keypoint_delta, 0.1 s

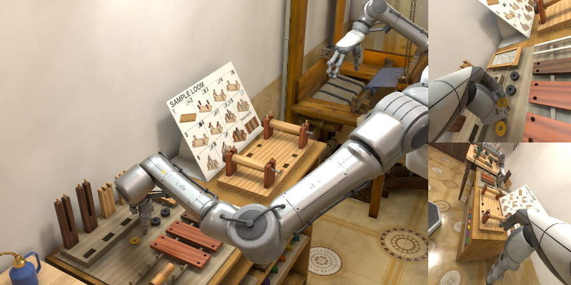R 469 675 1649, 0 100 -1, -88 0 -47, 104, tips 9 -10 133, 26 112 135, 6 113 135, -10 43 72. L -216 874 1055, 0 100 0, 18 0 -98, 21, tips 15 -31 134, 26 -68 135, 7 -68 135, -10 -44 65. Base. Camera 1678, -1 51 86, 100 2 0

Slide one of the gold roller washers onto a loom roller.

R500500500t500500500i500500500m500500500r500500500 L521459513495501514501501486t500495499i499503500m500502499r500500500 B500500500
